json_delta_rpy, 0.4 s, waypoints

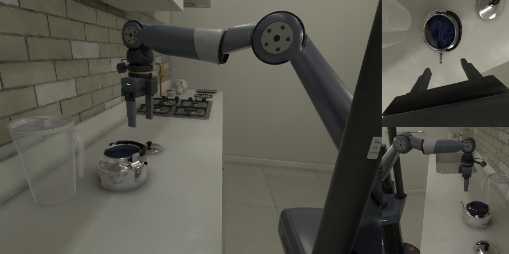R 210 587 221, 1 2 -100, 97 -24 0, 76. Camera -393 367 410, 94 12 -32, 13 -99 4

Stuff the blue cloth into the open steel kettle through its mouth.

{"arm": {"position": {"x": -4.5, "y": -15.8, "z": 14.7}, "rotation": {"roll": -0.1, "pitch": 0.1, "yaw": 0.0}, "grip": 1.00}}
